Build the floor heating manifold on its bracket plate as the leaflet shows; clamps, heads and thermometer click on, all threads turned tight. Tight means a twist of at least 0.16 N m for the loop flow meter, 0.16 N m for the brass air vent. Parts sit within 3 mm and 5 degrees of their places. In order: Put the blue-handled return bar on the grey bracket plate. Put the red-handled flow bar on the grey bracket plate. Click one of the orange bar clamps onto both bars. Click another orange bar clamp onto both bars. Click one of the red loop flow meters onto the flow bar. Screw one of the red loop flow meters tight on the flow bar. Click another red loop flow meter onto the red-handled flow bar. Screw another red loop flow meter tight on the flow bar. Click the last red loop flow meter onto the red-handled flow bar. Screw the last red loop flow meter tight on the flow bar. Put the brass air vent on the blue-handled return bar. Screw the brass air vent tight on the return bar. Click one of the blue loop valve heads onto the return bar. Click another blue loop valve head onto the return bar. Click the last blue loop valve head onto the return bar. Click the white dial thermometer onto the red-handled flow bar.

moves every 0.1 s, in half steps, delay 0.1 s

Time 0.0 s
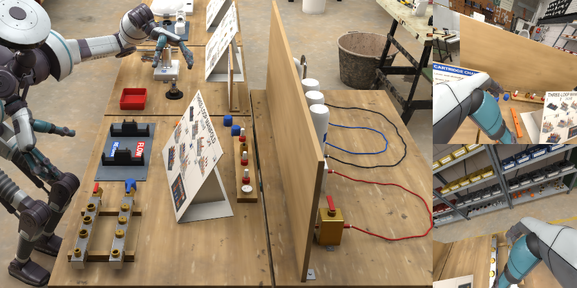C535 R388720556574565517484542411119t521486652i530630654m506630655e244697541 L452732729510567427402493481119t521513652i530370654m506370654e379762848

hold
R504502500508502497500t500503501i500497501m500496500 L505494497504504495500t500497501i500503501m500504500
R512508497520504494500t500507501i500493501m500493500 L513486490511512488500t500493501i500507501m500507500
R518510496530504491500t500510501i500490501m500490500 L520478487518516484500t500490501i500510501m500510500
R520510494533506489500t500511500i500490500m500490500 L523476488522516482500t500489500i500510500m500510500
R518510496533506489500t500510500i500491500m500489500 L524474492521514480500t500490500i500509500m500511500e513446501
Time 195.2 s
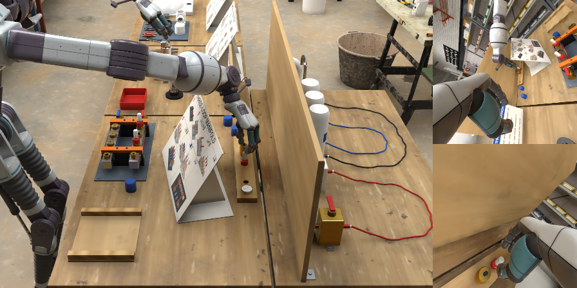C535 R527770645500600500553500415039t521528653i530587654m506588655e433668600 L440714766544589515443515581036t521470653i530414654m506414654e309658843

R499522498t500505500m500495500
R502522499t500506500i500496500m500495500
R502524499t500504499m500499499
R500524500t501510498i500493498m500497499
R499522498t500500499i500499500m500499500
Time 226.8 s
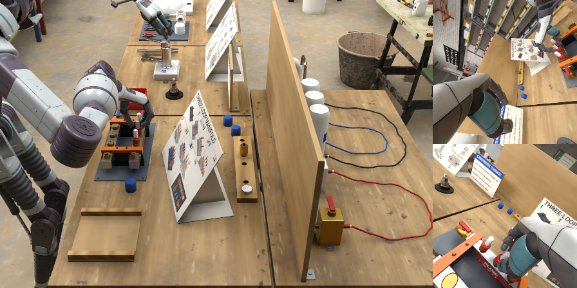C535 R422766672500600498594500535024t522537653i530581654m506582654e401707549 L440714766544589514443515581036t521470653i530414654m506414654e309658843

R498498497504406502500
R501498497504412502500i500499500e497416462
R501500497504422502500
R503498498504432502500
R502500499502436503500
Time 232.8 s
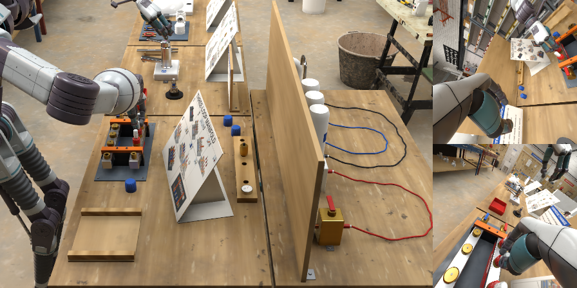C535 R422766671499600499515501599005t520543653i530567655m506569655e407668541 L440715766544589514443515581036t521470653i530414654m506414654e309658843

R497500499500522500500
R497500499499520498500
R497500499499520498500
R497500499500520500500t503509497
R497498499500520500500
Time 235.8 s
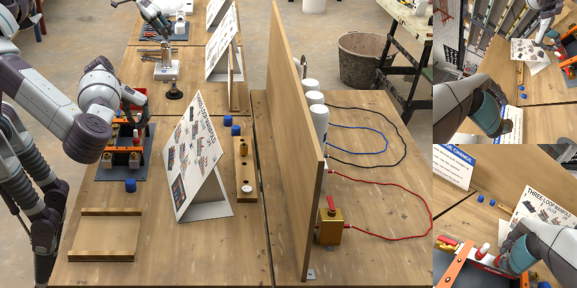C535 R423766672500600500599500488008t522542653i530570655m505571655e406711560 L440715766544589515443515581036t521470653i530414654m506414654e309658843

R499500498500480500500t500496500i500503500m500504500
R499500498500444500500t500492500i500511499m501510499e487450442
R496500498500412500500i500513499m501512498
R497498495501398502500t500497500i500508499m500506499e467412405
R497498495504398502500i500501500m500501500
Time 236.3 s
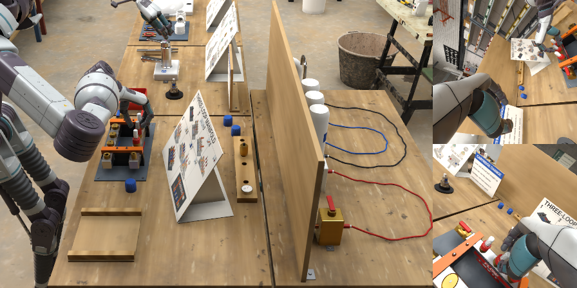C535 R422766672500600498594500535026t521535653i530581654m506582654e404702550 L440715766544589514443515581036t521470653i530414654m506414654e309658843

R500496496506404501500t500501500m500498500e478412438
R500500496504412502500m500498500
R502498499504424502500
R503498498504434502500
R502498496502440503500e529414517
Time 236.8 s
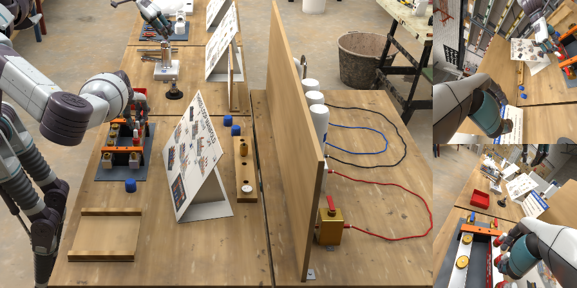C535 R422766671501600499540501592024t521535653i530581654m506580654e402681538 L440715766544589515443515581036t521470653i530414654m506414654e309658843

R503498498502444503500
R503498501501448502500e540414541
R503500498499452503500
R506498499499452503500e514498519
R502502499499450503500
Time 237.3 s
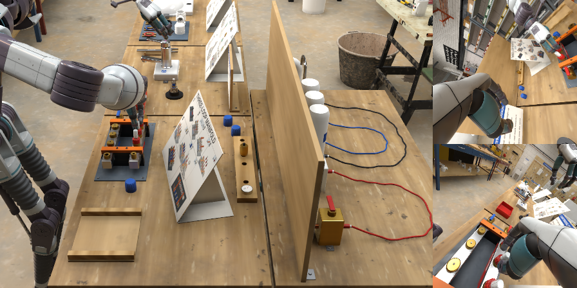C535 R422766670501600499491501600024t521535653i530581654m506580654e410660545 L440714766544589515443515581036t521470653i530414654m506414654e309658843

R501502497501442502500
R503498498500434500500
R503500501498426501500
R502502503498412501500e541526566
R504502502498402501500e550514584
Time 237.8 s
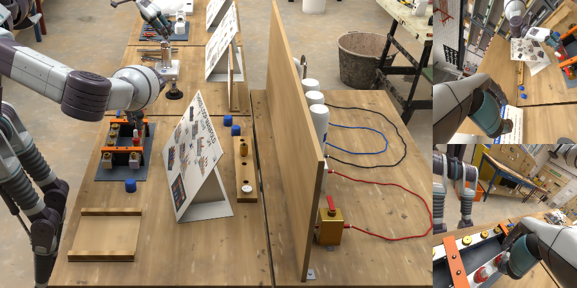C535 R422766670501600500436500577024t521535653i530581654m506580654e413670551 L440714766544589515443514581036t521470653i530414654m506414654e309658843

R503502501498396501500
R503500501498396501500e552500602
R503500501496396500500
R504498502496396498500e542482606
R503500505497396499500
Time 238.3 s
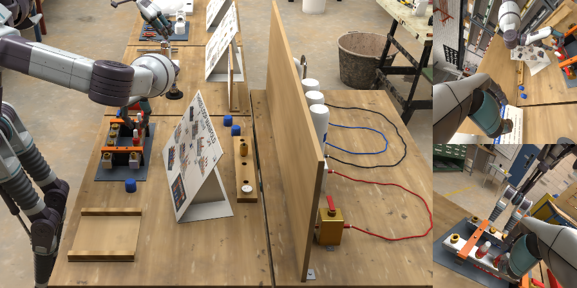C535 R423766670500600501400500493024t521535653i530581654m506580654e425673573 L440714766544589515443514581036t521470653i530414654m506414654e309658843

R503500505496396498500e530476594
R501502502496396498500e526472587
R502498503496408498500
R501498502496448498500
hold
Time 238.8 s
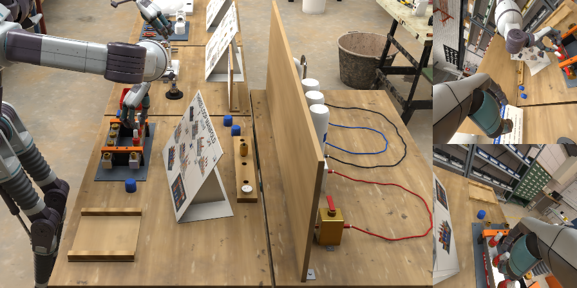C535 R423766671499600501442500419024t521535653i530581654m506580654e432667594 L440714766544589515443515581036t521470653i530414654m506414654e309658843

R501502497499498498500
hold
hold
Rt500502500i500499500m500498500
Rt500504500i500496500m500496500
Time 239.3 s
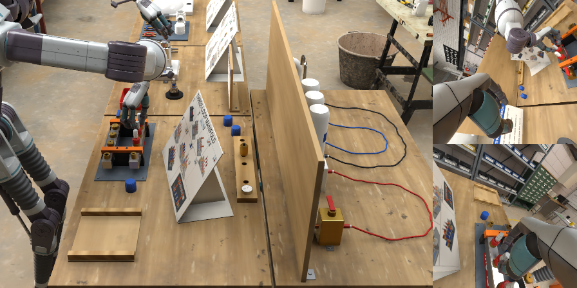C535 R424766671500600500443500418024t521536653i530581654m506580654e432667596 L440714766544589515443514581036t521470653i530414654m506414654e309658843

Rt500504500m500496500
Rt500504500i500496500m500495500
Rt500504500i500496500m500495500
Rt500504500i500496500m500495500
Rt500499500i500496500m500495500
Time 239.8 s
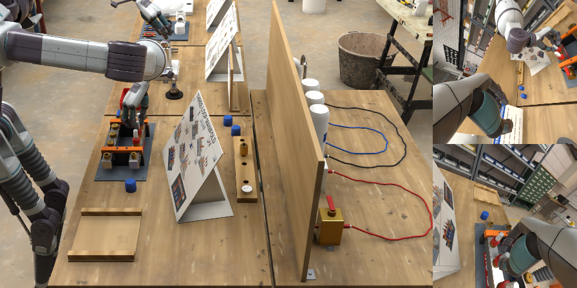C535 R424766671500600500443500418012t522541653i530575654m506573654e432667596 L440714766544589515443515581036t521470653i530414654m506414654e309658843

Ri500496500m500495500
R500500500i500496500m500495500
Ri500495500m500499500
Rt500503499i500499499
Rt500507499i500498499m500499499
Rt500507498i500497498
Rt500506499m500497499
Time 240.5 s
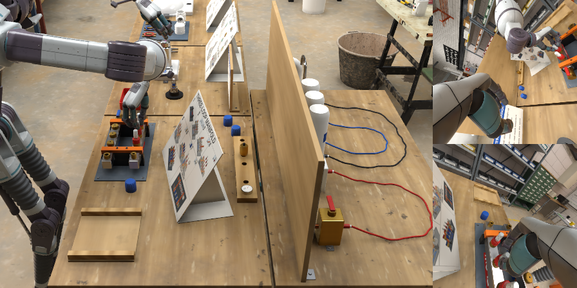C535 R424766671500600500443500418007t522542653i530570654m506568655e432667596 L440714766544589515443515581036t521470653i530414654m506414654e309658843

R500500500500512500500i500495499
R499500498500552500500e494510471
R498500497500588500500
R500500496500604500500t501506498i499496498e478522424
R500500496501608502500t502508498i499496498m501497498
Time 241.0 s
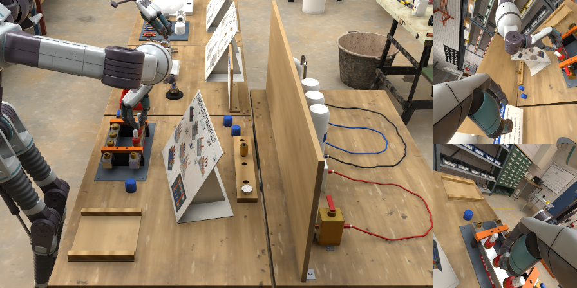C535 R423766670501600499414500450006t520542653i530569654m505568655e431669590 L440715766544589514443515581036t521470653i530414654m506414654e309658843

R498500497501608502500t503509498m501496498e466516404
R496500498503608501500t502508498
R497498499503606501500e453504395
R496498498503608501500
R497498499503608501500e445490400
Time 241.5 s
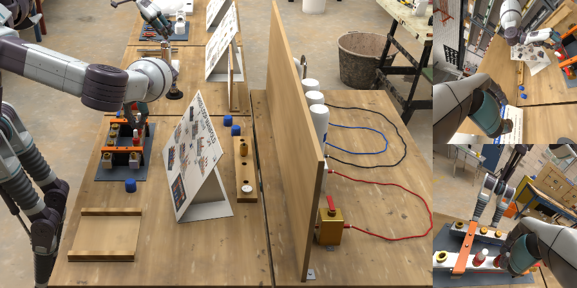C535 R423766670500600498410501545005t521543653i530569654m506569655e422673566 L440714766544589514443515581036t521470653i530414654m506414654e309658843

R497498499504602500500
R497498499503584498500e459474434
R497498499502570499500
R497498499502564499500e481462469
R497498499502560499500
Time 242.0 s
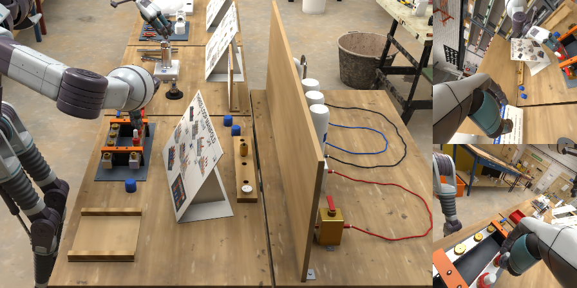C535 R422766670500600498471502596005t521543653i530569654m506569655e412667548 L440714766544589514443515581036t521470653i530414654m506414654e309658843

R496498500502554499500e475506468
R496498500502550499500e462556458
R496498500502552499500e457576458
R497498499502556499500
R497498502501560497500t503507498
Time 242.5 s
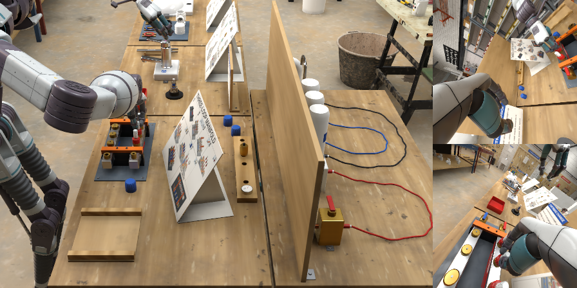C535 R422766671499600499521501598005t521544653i530569654m506569655e405672540 L440715766544589514443515581036t521470653i530414654m506414654e309658843

R497498502501564497500
R498498501501554497500
R498498501501528497500
Rm500493497
hold
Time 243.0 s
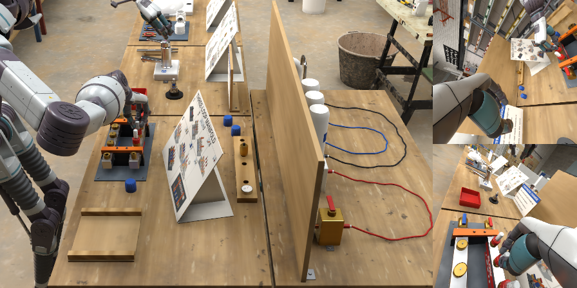C535 R422766671499600500558501581005t522544653i530570654m506569655e399688537 L440714766544589515443515581036t521470653i530414654m506414654e309658843

hold
R497498499500498500500t501504499i500497499m501497498
R497498499500496500500t500501500i500499500m501500500
R497498499500494500500t500499500i500501500m500501500
R498498501500494500500m500501500
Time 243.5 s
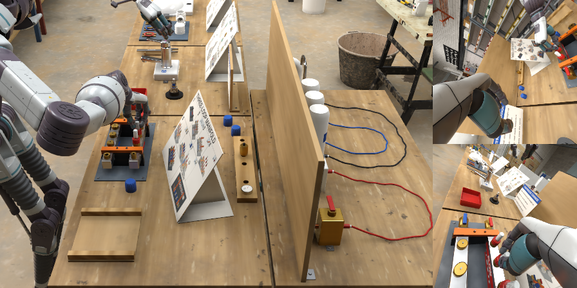C535 R422766671500600500557500582006t522543653i530570654m506570655e398688537 L440714766544589515443515581036t521470653i530414654m506414654e309658843

R498498501500496500500t500499500i500501500m500501500
R498498501500492500500t500498500i500501500m500501500
R499498498500470500500t500495500i500505500m500504500e512462500
R499498498500448500500t500492500i500509500m500512499
R501498497500438500500m501512498
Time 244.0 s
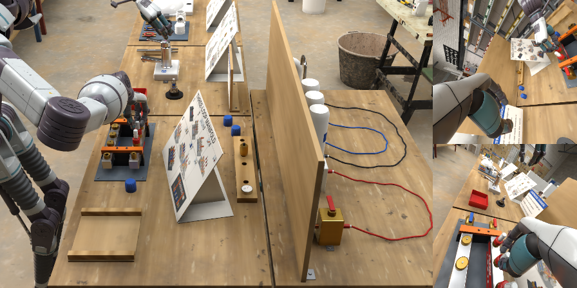C535 R422766671500600499542500591014t522539653i530574654m505574655e400684537 L440714766544589515443515581036t521470653i530414654m506414654e309658843

R503498498501440502500t500497500m500507499
R503498498501446502500i500502500m500501500e539422532
R503500498500448500500m500498500
R504500500498446501500m500498500e519494523
R504500500499442503500e504554514
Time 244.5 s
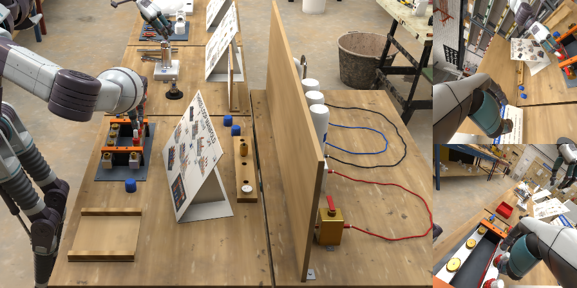C535 R422766670501600500491500600026t522535653i530581654m506582654e408666542 L440715766544589515443514581036t521470653i530414654m506414654e309658843

R502500499499436503500e500580514
R500502496499430503500
R502500499498418501500
R504500502498406501500
R504500502498402501500e555508588
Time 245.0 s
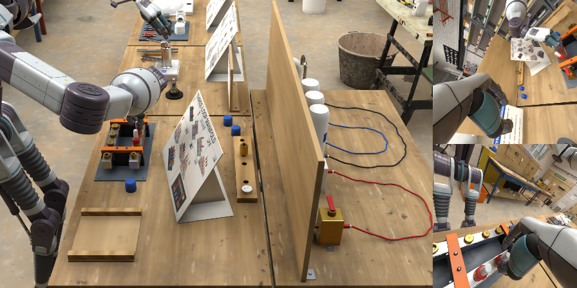C535 R422765670501600501431500572026t522535653i530581654m506581654e411679549 L440714766544589515443514581036t521470653i530414654m506414654e309658843

R504500502498400501500
R503500501497400499500e554492601
R501500502496400500500
R503500501496400498500e544478600
R504502502496408498500e538464592
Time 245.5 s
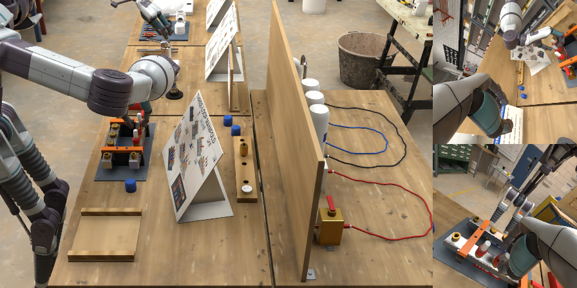C535 R423765670500600502401500489026t522535653i530581654m506581654e424680572 L440714766544589515443514581036t521470653i530414654m506414654e309658843

R501500502496444500500
R500500500496480500500
hold
hold
hold
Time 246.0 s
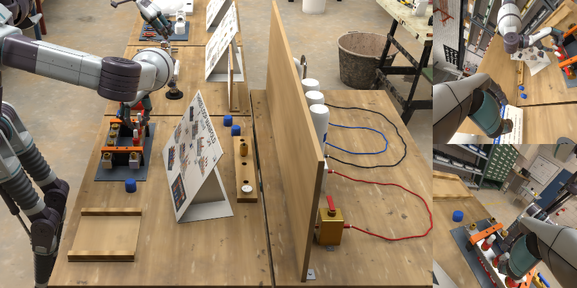C535 R423766670499600500410499456026t522535653i530581654m506581654e429675585 L440714766544589515443515581036t521470653i530414654m506414654e309658843

Rt500499500i500501500m500501500
R501504502t500495500i500505500m500505500
R500508500
R500512500
R500516500
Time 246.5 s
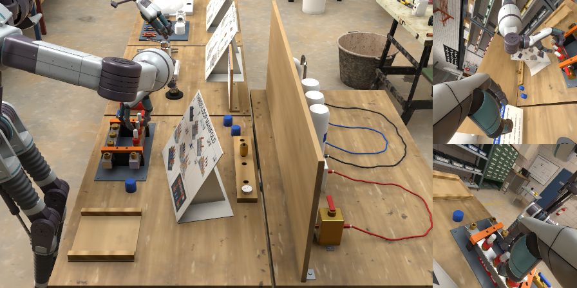C535 R423767670500600500410499456034t522531653i530586654m506586654e429676585 L440715766544589515443515581036t521470653i530414654m506414654e309658843

R500520500e500506504
R500524500e500506504
R500524500
R497522499
R500512500
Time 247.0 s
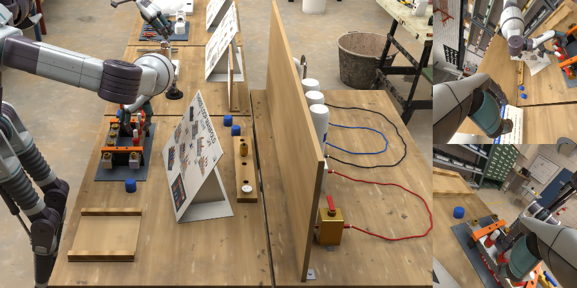C535 R423773670499600499410499456035t522530653i530586654m506586654e429678586 L440715766544589515443515581036t521470653i530414654m506414654e309658843

hold
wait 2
Rt500503500i500497500m500497500
Rt500505500i500495500m500496500
Rm500496500
Rt500503500i500495500m500496500
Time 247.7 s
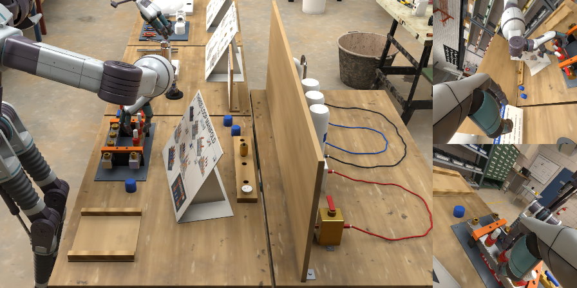C535 R423773670500600500410499456031t522532653i530583655m506584654e429679586 L440714766544589515443515581036t521470653i530414654m506414654e309658843

Rt500503500i500495500m500496500
Ri500495500m500496500
Rt499500500i500495500m500496500
Rt499498500i499500500m500496500
Rm500495500
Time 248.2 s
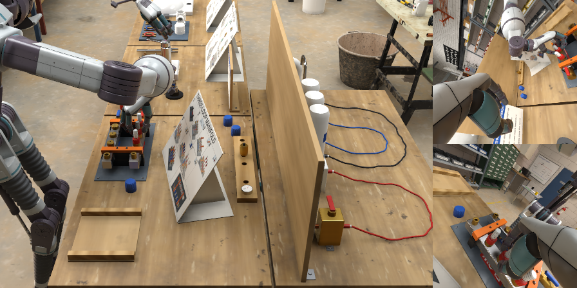C535 R423773670500600500410499456022t521535653i530577655m506577654e429679586 L440714766544589515443515581036t521470653i530414654m506414654e309658843

Rt501510498i500492498m500498499
Rt502519495i500486496m500496498
Rt502524493i500484494m501494496
Rt502519494i499487495m501494497
R500500500i499486496
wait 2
R500500500500516500500
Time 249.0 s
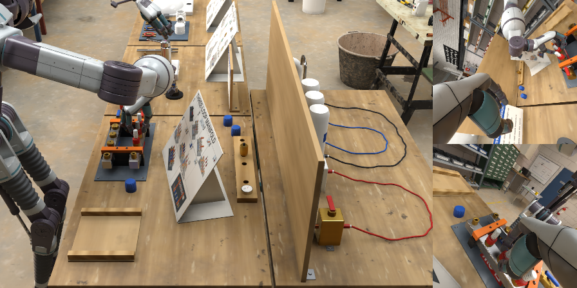C535 R423773670500600500410499456018t522537652i530576655m506576654e429679586 L440714766544589515443515581036t521470653i530414654m506414654e309658843

R500500500500530500500
R499500498502536499500
R499500498502538499500t502522494i500484494m500493498e488502465
R497500499500538500500t503523493i500483494m500492497
R497500499500538500500t503526492i499482493m500491497
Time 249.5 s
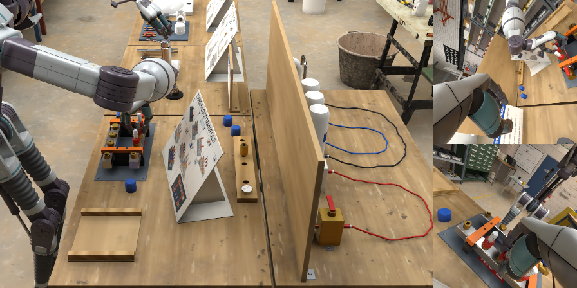C535 R423774670500600499402500480018t521537653i530575655m506576654e427681580 L440714766544589515443515581036t521470653i530414654m506414654e309658843

R497500499502538499500t504528491i499482493
R497500499503538501500e486504462
R497500499501538502500t506528490m501491496
R497500499500536500500
R497500499500526500500
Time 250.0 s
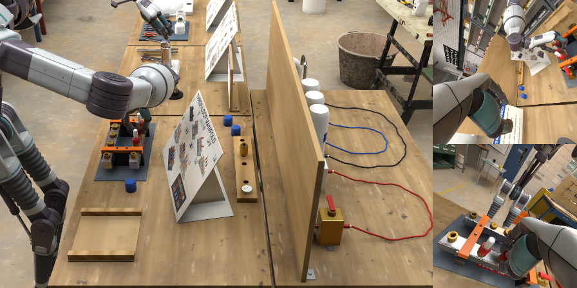C535 R423774670500600499401500514017t518537653i531573654m505576654e423682571 L440715766544589515443515581036t521470653i530414654m506414654e309658843

R497500499503518501500
R498500501503514501500t510528491
R500500500500498500500
hold
hold
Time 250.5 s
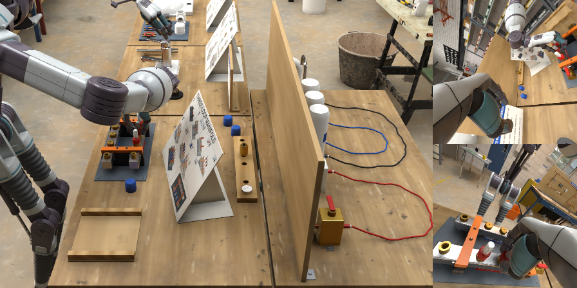C535 R423774670500600500404500528017t517537652i531573654m506577654e421683567 L440714766544589515443515581036t521470653i530414654m506414654e309658843

Rt511528490
hold
R500500500500502500500
R498498501500512500500
R499498503500520500500t512528490
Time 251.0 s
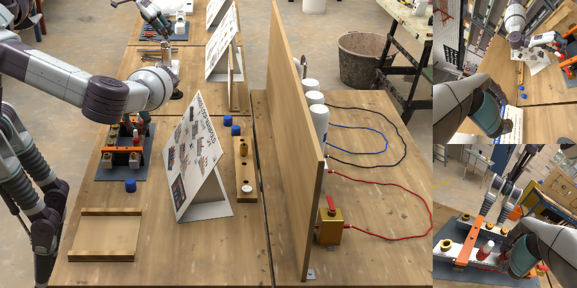C535 R423774670500600499404500526017t518537652i531573654m506577654e421683568 L440714766544589515443515581036t521470653i530414654m506414654e309658843

R499498503500516500500
R500498500
hold
Rt513529490
Rt510522493i498487495m500492497
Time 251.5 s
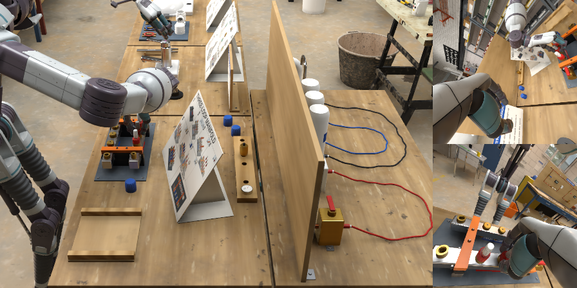C535 R423774670500600499406500535017t518537652i531573654m506577654e420684565 L440714766544589515443515581036t521470653i530414654m506414654e309658843

Rt503507498i499495498m500497499
Rt499500500i500501500m500501500
Rt500499500
Rm500501500
Rt500500499i500501500m500501500
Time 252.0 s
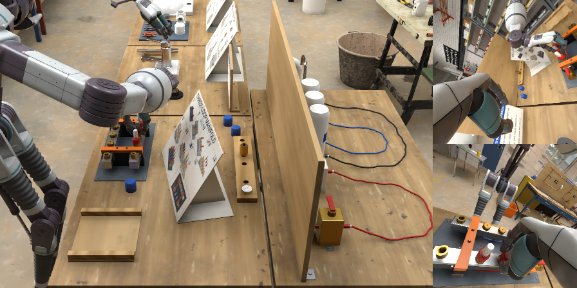C535 R423773670500600499406500535021t518535653i531575655m506578655e420683565 L440714766544589515443515581036t521470653i530414654m506414654e309658843

Rt500498500i500503500m500503500
Rt501494500i500509500m500506500
Rt502493501i499512500m500507500
Rt502496501i499508500
Rt502500500i499502500
hold
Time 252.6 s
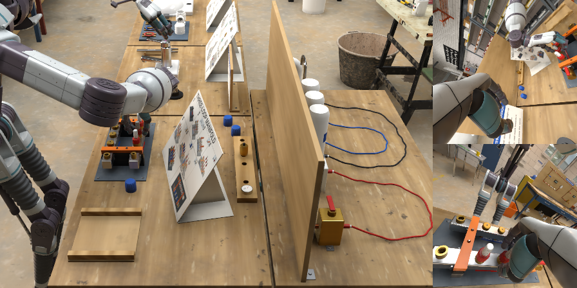C535 R423773670500600499407500536037t520528653i531587655m505586655e420683565 L440715766544589515443515581036t521470653i530414654m506414654e309658843

Rt501501500
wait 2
R500482500e503484498 L514504489t500504500i500496500m500496500
R500460500e504474495 L528510478
R503446501e502470492 L540514470499502503500
R501442497500500500500e497470488 L547516466
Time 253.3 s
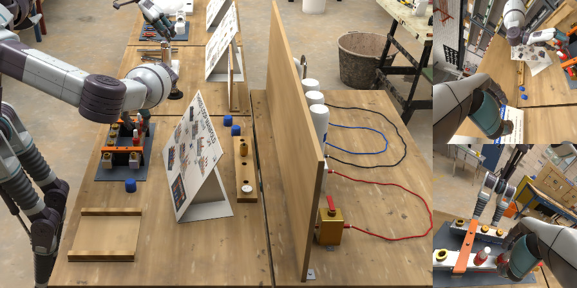C535 R423768670500600499407500536036t521530653i530586655m505587655e420681564 L443716763543589514444514581043t521474653i530411654m506410654e313660843

R507438477500506496500e485462465 L557518455499504503500
R512438448501512490500e469456435 L563522446498504501500
R516450419504520481500e445456400 L569528436497506499500
R517462402509524473500e419462378 L573528431495508496500
R514468394512528467500e397468369 L574528430494508494500
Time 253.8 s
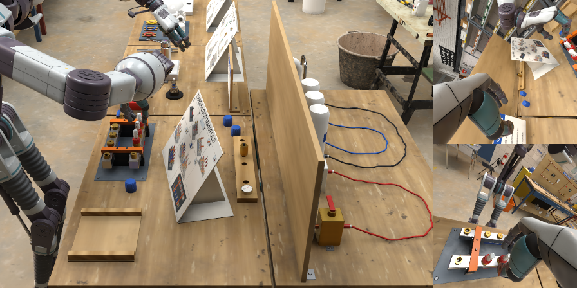C535 R426753658511599501412510546036t521530653i530586655m505587655e414670551 L460722750542590510447515583044t521474653i530410654m506410654e336667840

R513468395513532464500e380474372 L571530432495508492500
R509472398511536469500e370482383 L569532433495510492500
R512470398512538474500e364486396 L569532433496510490500
R511474397511538479500e367488411 L570536430497510492500
R511476397510540486500 L568538427497510495500
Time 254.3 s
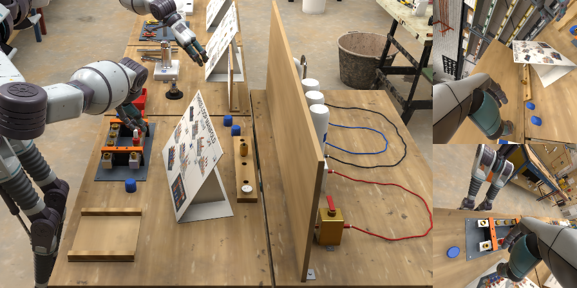C535 R431745630539592503436525573036t521530653i530586655m505587655e382664518 L479731731548588503455522587044t521474653i530410654m506410654e359677832

R513472395511542491500 L568534427497508495500
R513470395511544495500 L565534426497508495500
R509472398510546496500 L562536426500510496500
R507472399509546499500 L561538424500510496500e572524438
R509470398510544496500 L560538422499508498500
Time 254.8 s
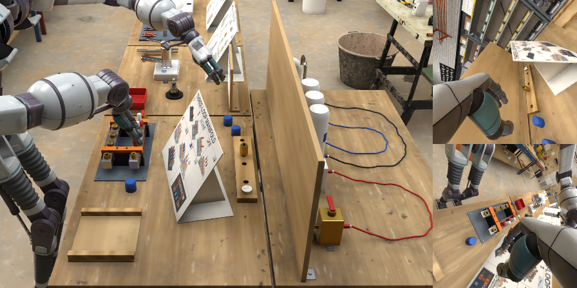C535 R433737602544589494472520594036t521530653i530586655m505587655e348663502 L497740710550586496464525590044t521474653i530410654m506410654e380686818

R508472396510544496500 L559540421499508503500
R505472395508544497500 L556542420501508509500
R505470398508544497500 L555540418503508512500
R503468399506542499500 L555540418504508521500
R502468397506540499500e423504498 L551544416507506531500
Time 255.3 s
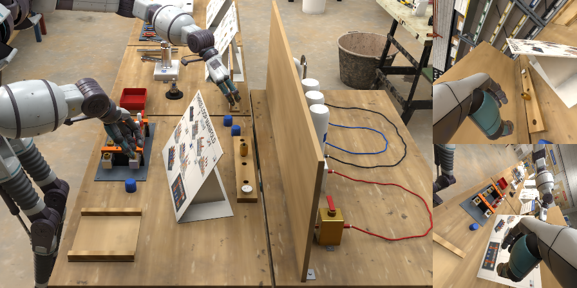C535 R435729574542590484513512598036t521530653i530586655m505587655e321661498 L512751689543590493469522593044t521474653i530410654m506410654e400691797

R502468397503538498500e427508501 L548546414507506538500
R502468397502536496500 L544546411509506541500
R499470400502532496500 L535546419509504537500
R496470403503528493500 L525544428507504531500e549502363
R495470416502522492500 L515540446506502520500e531502391
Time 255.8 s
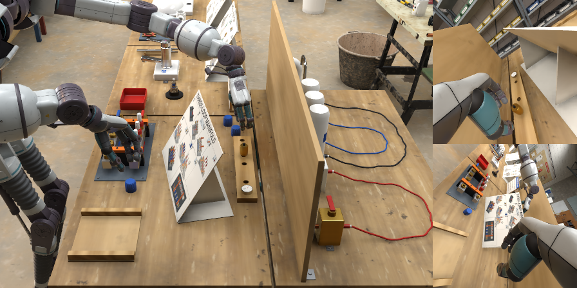C535 R435721546537590475544507590036t521530653i530586655m505587655e303662498 L522764667509600498470505595044t521474653i530410654m506410654e420694760

R493472429500516493500 L508534460503502512500e516508419
R495474442500512493500 L505528474501500506500
R495484451500508496500 L499532484502500503500
R498490471501504497500 L500520493
hold
